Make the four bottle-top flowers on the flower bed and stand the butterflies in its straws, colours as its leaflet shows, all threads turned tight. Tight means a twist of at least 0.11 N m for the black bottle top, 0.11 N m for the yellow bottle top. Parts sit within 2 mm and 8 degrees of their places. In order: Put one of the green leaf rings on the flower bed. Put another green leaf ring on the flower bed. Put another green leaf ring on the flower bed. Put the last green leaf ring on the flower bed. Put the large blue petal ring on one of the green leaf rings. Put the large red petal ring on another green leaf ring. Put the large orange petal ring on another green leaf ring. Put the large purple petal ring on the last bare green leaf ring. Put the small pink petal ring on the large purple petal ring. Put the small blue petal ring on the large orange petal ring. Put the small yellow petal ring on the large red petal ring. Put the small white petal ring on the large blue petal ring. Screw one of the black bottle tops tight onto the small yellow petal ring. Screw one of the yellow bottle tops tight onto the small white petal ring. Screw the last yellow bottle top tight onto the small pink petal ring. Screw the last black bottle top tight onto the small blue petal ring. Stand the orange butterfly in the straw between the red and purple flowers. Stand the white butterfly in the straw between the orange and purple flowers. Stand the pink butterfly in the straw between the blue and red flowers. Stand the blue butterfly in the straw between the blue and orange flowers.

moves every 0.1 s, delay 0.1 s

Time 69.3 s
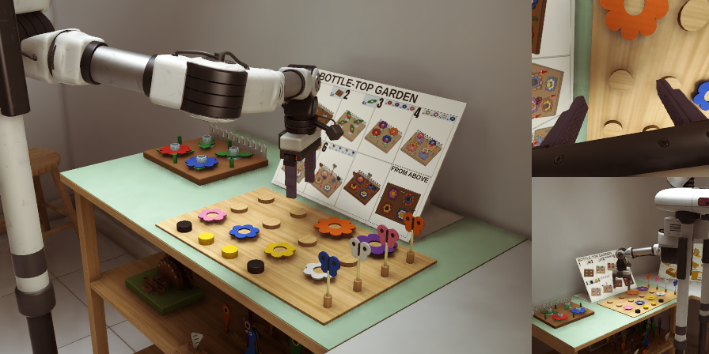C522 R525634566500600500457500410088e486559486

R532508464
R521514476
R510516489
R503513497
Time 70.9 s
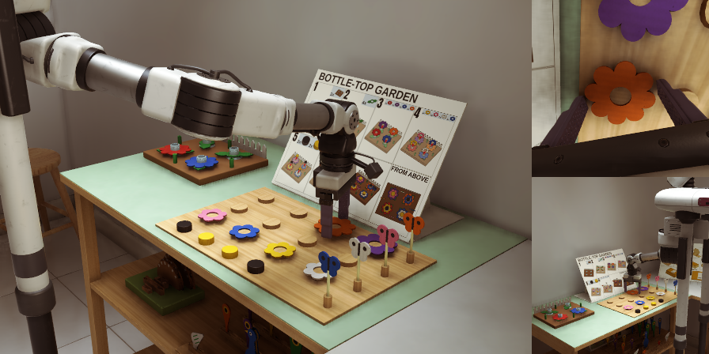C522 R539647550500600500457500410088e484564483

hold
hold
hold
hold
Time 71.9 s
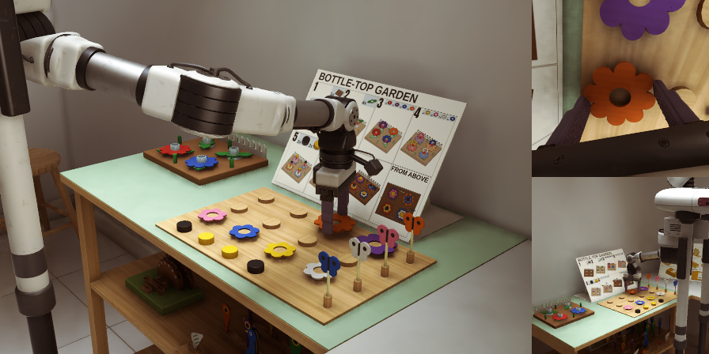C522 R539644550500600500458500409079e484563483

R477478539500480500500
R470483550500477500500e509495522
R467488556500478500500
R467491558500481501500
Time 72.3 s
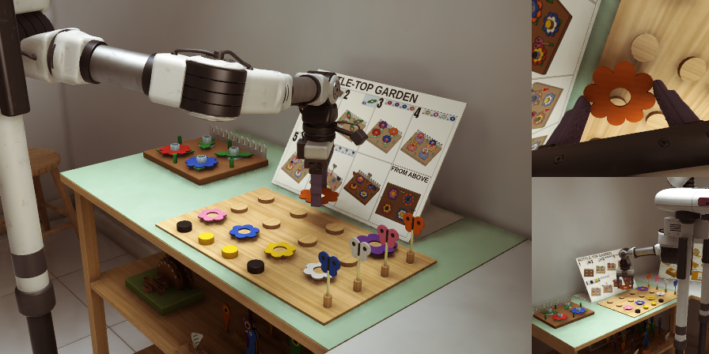C522 R530635566500600500484500401078e487558488

R468492559500484500500
R467494559500487500500
R467496559500489500500
R468498559501491500500
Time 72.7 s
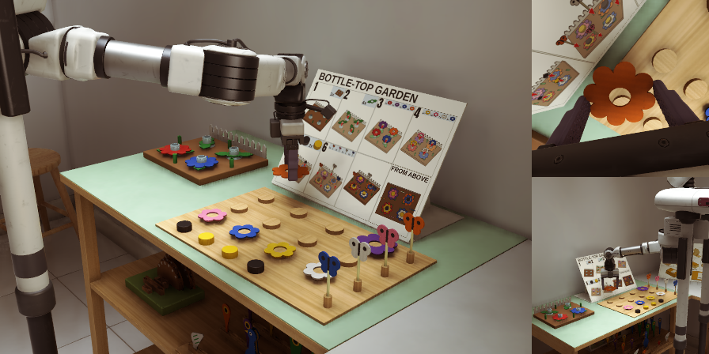C522 R515631591500600500509500400078e491557505

R468499559501492500500
R467499559500493500500e496505552
R468499559500495500500
R468500559501495500500
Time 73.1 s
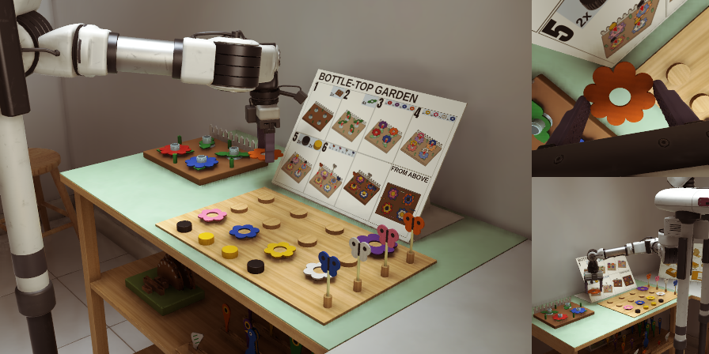C522 R501631616500600499522499402078e491557528

R468500559501495500500
R469501557501496500500
R474507547501497500500
R481512535501497499500
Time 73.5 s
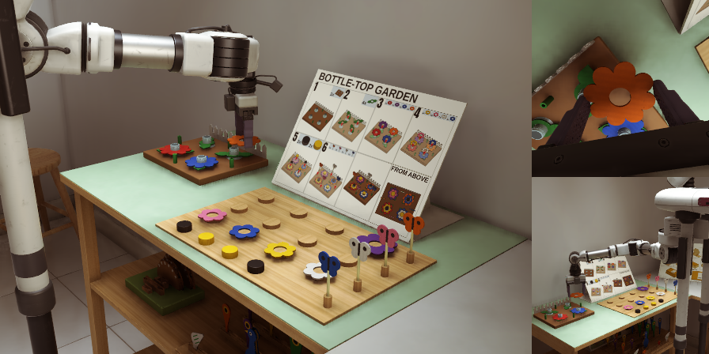C522 R487631641500600499529500404078e484558552

R490516520
R496515508
R500509501
R501503500
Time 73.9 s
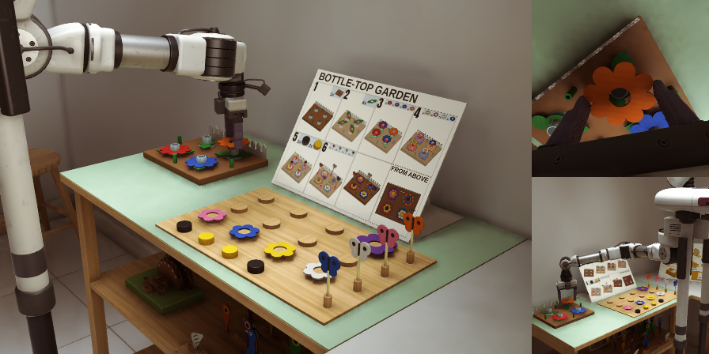C522 R482637651500600500531500405078e479561563

hold
hold
R500501500
R500503500
R499504501
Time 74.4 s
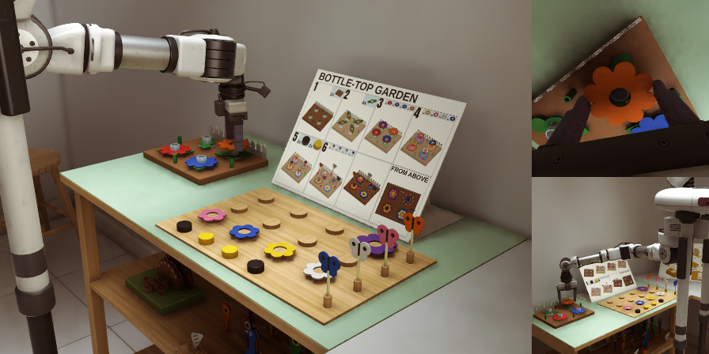C522 R482638651500600500531500405078e479562563

R499505501
R499504500
R500504500
R500503500
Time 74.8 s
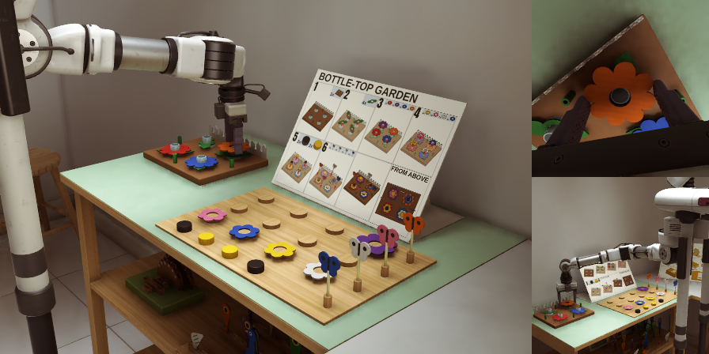C522 R482640652500600500531500405078e478563563

R500504500
R500504500
R500504500
R500505500
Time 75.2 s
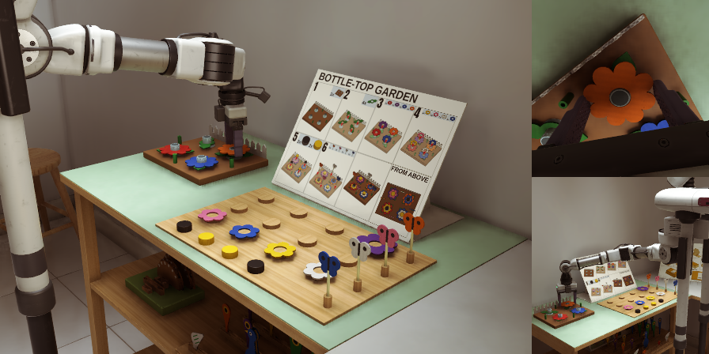C522 R482642651500600500531500405078e478564563

R500505500
R500505500
hold
R500501500
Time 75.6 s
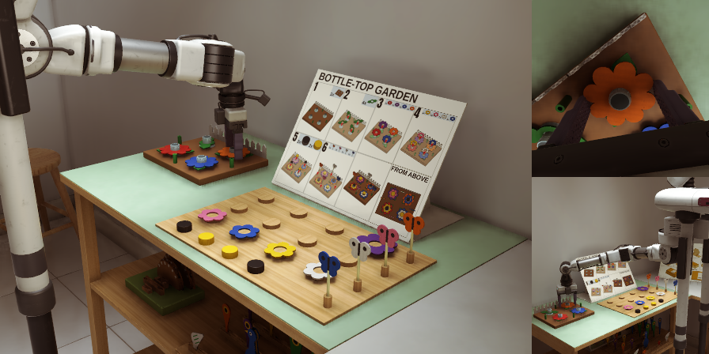C522 R482644651500600500531500405078e477565563

hold
hold
R500500500500500501510
R500500500500500501509
hold
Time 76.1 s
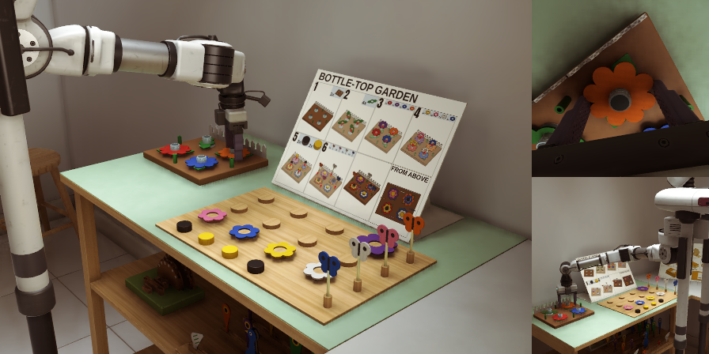C522 R482644651500600500531500405078e477565563

hold
hold
hold
R500498500
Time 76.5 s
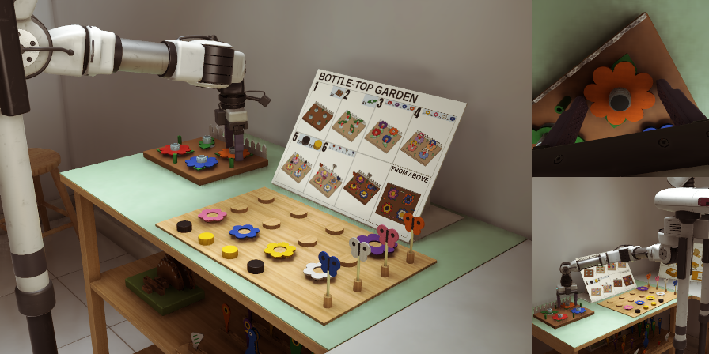C522 R482644651500600500531500405087e477565563

R500492500
R502483498
R506473491500503500500
R512470480499508500500
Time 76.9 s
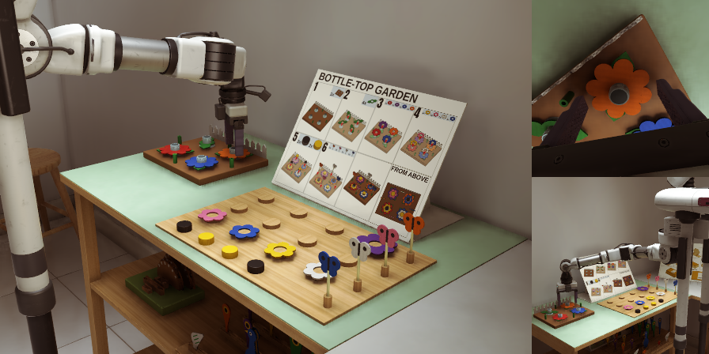C522 R482639651500600500531501405087e478563563

R522478464499513500500
R530488452500517500500e521498452
R534494446500519500500e519500447
R535495445500520500500e515499447
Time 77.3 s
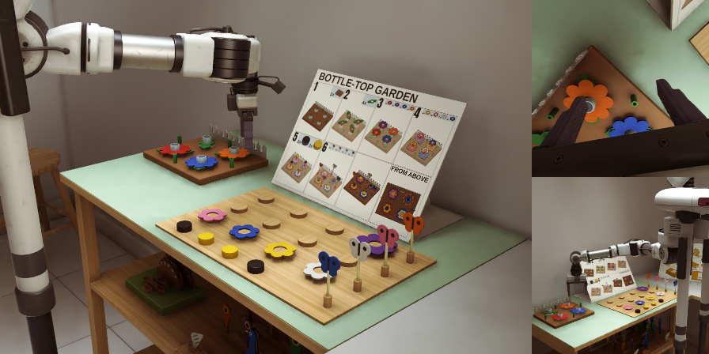C522 R492630634500600500510500400087e486558548

R535496444500521500500e511498448
R535496444500521501500
R534496443499520501500
R534495443499520500500
